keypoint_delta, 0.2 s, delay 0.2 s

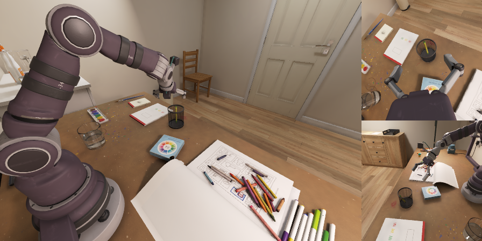R -40 215 495, 4 68 73, 100 0 -5, 92. Camera 1156, 0 55 83, 100 0 0

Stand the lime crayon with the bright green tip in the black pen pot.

done
